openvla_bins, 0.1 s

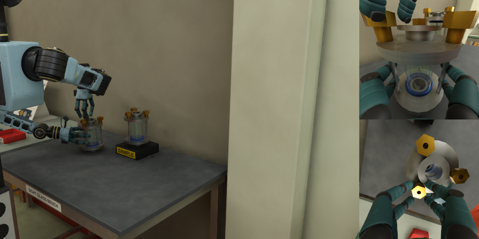R -470 -25 1748, 0 96 26, -24 26 -94, 22, tips 18 -19 131, 19 19 131, -19 18 131, -19 -18 131. L -455 83 1735, 97 12 20, 16 26 -95, 84, tips 19 50 132, 19 -51 132, -19 -51 132, -19 50 132. Base. Camera 617, 0 -96 -27

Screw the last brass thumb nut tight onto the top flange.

128 128 128 128 87 117 51 128 128 128 128 128 128 128 128 128 128 128 128 128 128 128 128 128 128 158 128 128 128 128 128 128 128 128 128 128 128 128 128 128 128
